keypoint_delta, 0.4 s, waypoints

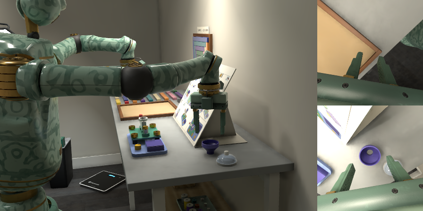R 148 332 1063, 0 100 0, 95 0 -32, 71. L -145 284 1534, 1 100 0, -80 1 -61, 34. Base. Camera 414, -1 22 97, 100 5 0

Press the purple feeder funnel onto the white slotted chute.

R501509502 L500500500 B500500500
